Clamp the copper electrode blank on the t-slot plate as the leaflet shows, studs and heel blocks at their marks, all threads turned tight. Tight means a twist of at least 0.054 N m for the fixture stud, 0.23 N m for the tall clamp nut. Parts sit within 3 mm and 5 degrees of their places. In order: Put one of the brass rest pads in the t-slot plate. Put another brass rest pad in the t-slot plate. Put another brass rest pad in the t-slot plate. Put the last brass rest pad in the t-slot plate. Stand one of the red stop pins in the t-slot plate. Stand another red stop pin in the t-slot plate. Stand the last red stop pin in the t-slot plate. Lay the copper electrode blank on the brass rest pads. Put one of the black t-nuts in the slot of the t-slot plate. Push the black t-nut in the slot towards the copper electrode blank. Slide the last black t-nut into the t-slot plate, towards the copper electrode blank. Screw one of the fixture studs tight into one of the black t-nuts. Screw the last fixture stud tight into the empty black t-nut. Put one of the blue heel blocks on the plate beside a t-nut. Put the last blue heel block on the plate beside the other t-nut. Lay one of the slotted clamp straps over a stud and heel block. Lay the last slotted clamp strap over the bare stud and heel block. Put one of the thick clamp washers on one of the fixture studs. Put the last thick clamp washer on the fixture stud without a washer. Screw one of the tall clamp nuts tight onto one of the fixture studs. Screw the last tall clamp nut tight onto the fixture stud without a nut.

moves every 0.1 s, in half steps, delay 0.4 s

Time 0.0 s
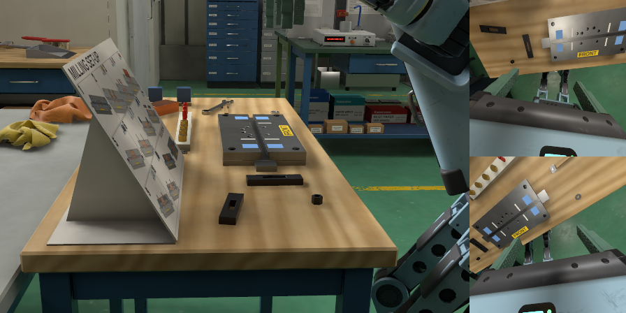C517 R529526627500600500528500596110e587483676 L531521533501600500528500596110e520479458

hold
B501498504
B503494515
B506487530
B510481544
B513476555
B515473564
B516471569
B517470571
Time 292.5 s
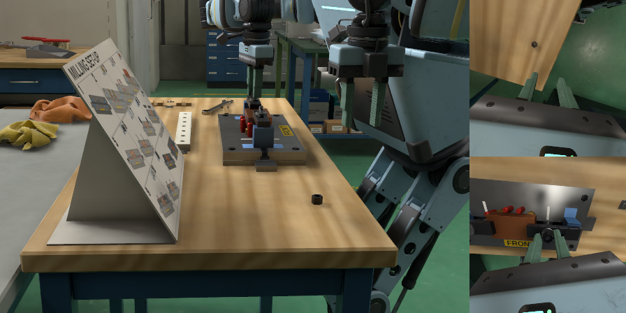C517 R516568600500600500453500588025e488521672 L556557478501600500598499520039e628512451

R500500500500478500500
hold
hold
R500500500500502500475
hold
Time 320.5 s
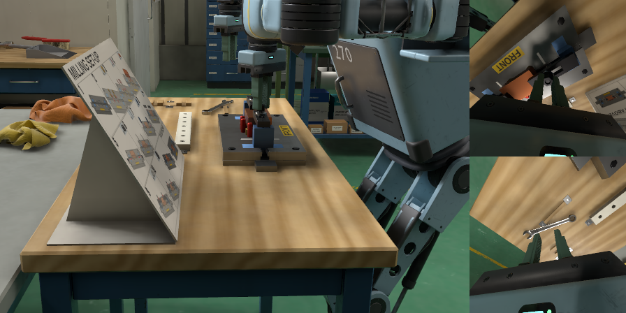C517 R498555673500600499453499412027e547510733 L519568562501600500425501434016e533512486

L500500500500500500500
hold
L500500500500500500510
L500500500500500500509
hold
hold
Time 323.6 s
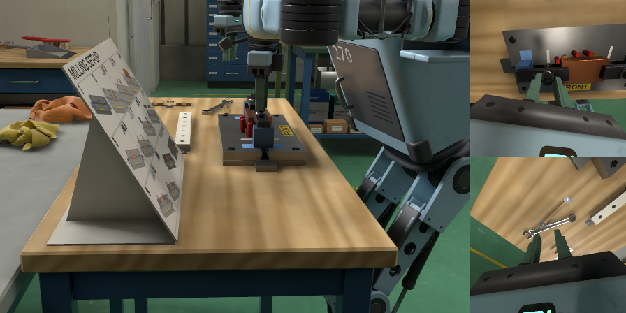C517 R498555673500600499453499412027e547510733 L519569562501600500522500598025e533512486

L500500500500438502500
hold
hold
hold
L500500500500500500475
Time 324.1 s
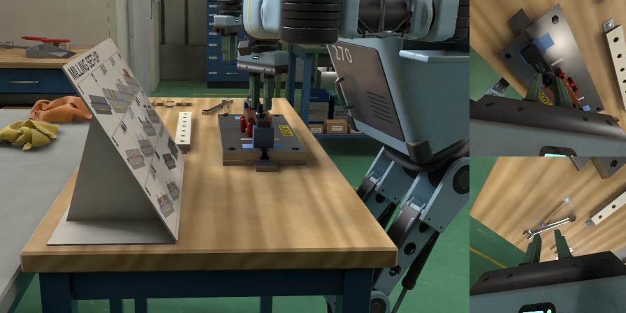C517 R498555673500600499453499412027e547510733 L519569562501600500422500563025e533511486

hold
hold
hold
L500500500500524500500
L500500500500566498500
L500500500500598498500
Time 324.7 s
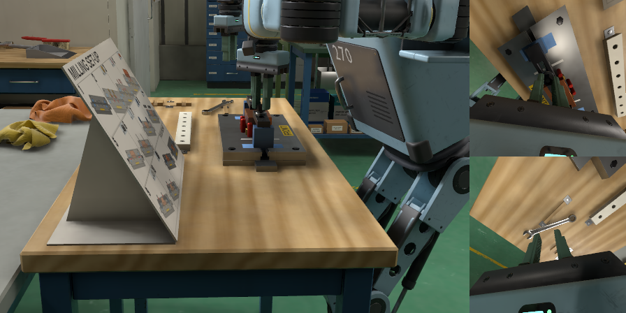C517 R498555673500600499453499412027e547510733 L519569562501600500420500560016e533511486

L500500500500612500500e500498500
L500500500500616500500
L500500500500618498500
L500500500500618498500e500498502
L500500500500618500500
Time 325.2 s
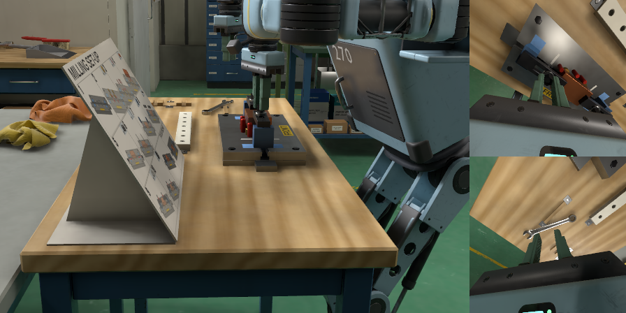C517 R498555673500600499453499412027e547510733 L519569562501600500453500588016e533512486

L500500502500618500500
L500500502500616500500
L500500500500618500500e500496502
L500500500500618500500
L500500500500618500500
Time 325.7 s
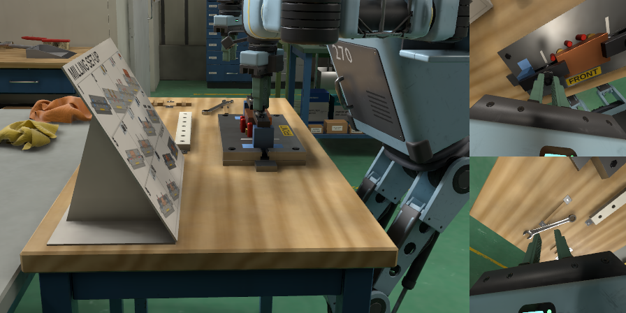C517 R498555673500600499453499412027e547510733 L519569562501600501566499575016e533511486

L500500500500618500500
L500500500500618500500e500496500
L500500500500618500500
L500500502500618500500
L500500502500618500500
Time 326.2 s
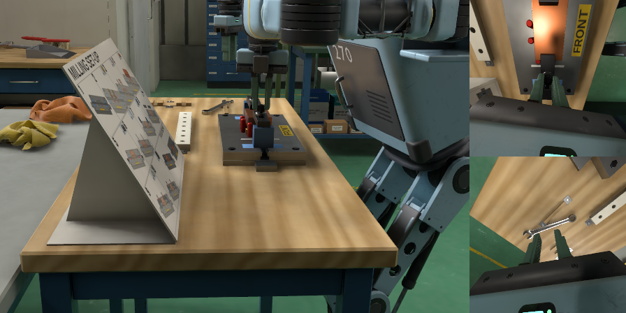C517 R498555673500600499453499412027e547510733 L519569562501600500596499474016e533512486

L498500500500618500500e500496502
L498500500500618498500
L500500500500618500500
L500500500500618500500
L500500500500614500500e500496500
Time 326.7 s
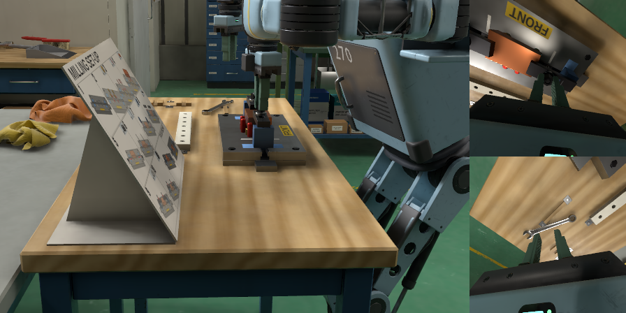C517 R498555673500600499453499412027e547510733 L519569562501600500519500402016e533512486

L500500502500610500500
L500500502502584500500
L498500500502540500500
hold
L500500500
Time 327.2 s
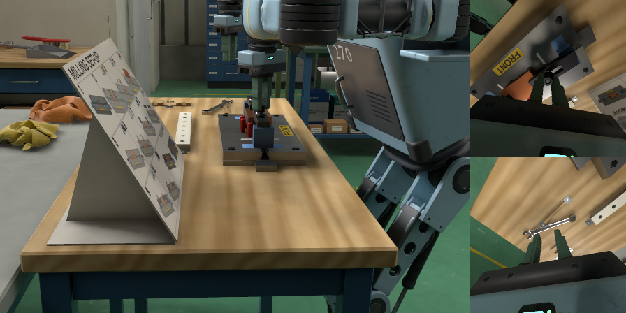C517 R498555673500600499453499412027e547510733 L519569562501600500429501430016e533512486

hold
L500500500498500500510
L500500500500500500509
L500500500500500500500
hold
L500500500500476500500
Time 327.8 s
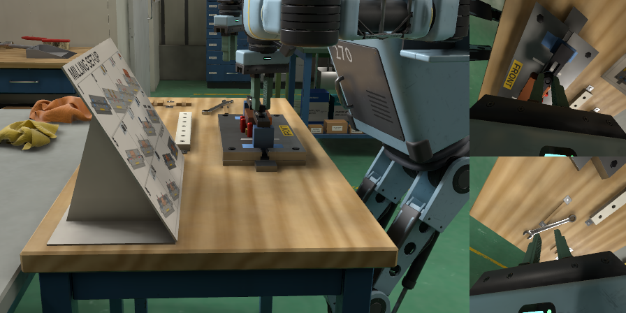C517 R498555673500600499453499412027e547510733 L519569562501600501408501462016e533512486

L500500500500434500500
L500500500500402500500e500496500
L500500500500390500500
L500500500500384502500
L500500500500382502500e500498500
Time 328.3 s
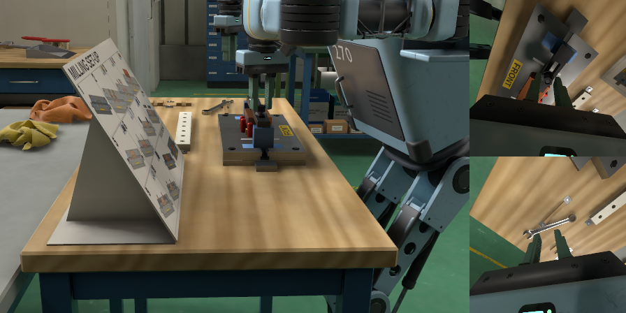C517 R498555673500600499453499412027e547510733 L519569562501600500410501455025e533512486

L500500500500382500500
L500500500500382500500
L500500500500382500500e500498500
L500500500500382500500
L500500500500382500500
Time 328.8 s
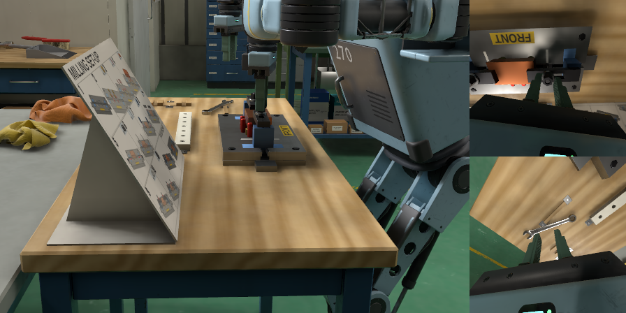C517 R498555673500600499453499412027e547510733 L519569562501600501491501400025e533512486

L500500500498382500500e498498502
L500500500498382500500
L500500500500384502500
L500500500500382502500e500498500
L500500500500382500500
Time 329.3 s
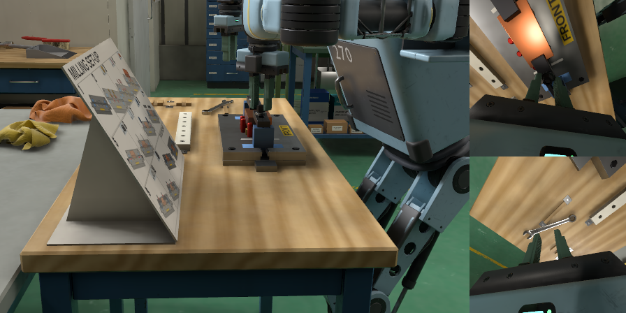C517 R498555673500600499453499412027e547510733 L519569562501600501585500448025e533512486

L500500500500382500500
L500500500500382500500e500498500
L500500500500382502500
L500500500500382502500
L500500500500382500500
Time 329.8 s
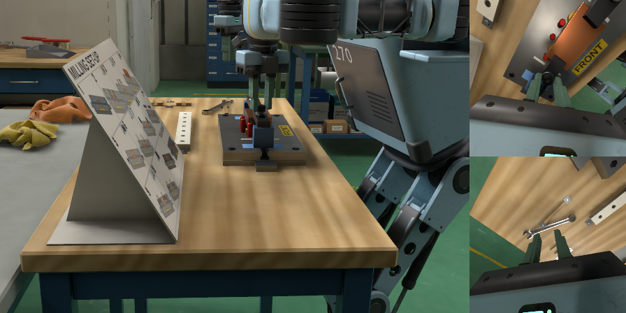C517 R498555673500600499453499412027e547510733 L519569562501600500584499554025e533512486

L500500500500382500500e500496500
L500500500500386500500
L500500500500390502500
L500500500500418502500
L500500500500462500500
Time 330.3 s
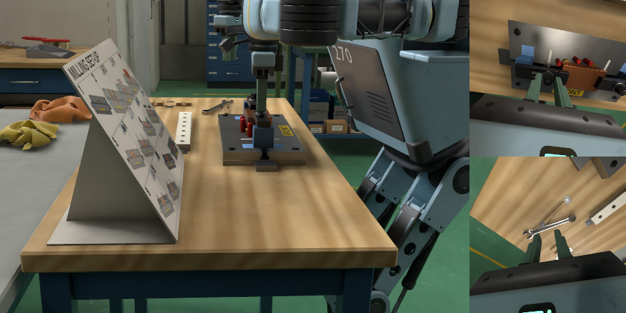C517 R498555673500600499453499412027e547510733 L519569562501600500489500599025e533512486

hold
hold
L500500500500500500475
hold
hold
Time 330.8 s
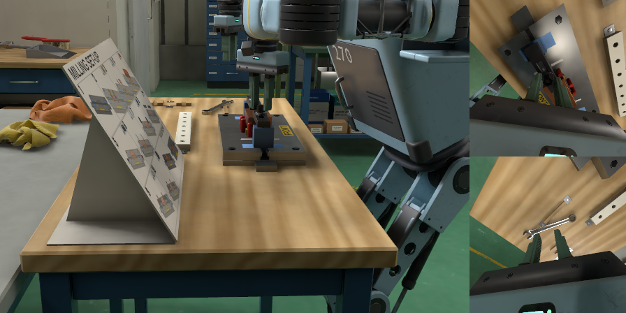C517 R498555673500600499453499412027e547510733 L519569562501600500421501561025e533512486

hold
L500500500500508500500
L500500500500544500500
L500500500500584500500e500494502
L500500500500606500500
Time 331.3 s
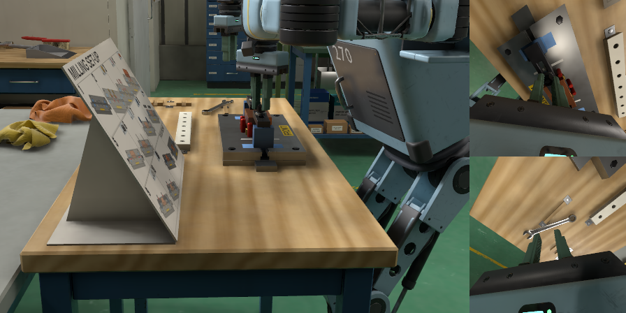C517 R498555673500600499453499412027e547510733 L519569562501600500420501560016e533512486

L500500500500614498500
L500500500500618498500
L500500500500618498500e500496500
L500500500500618498500
L502500500500618498500
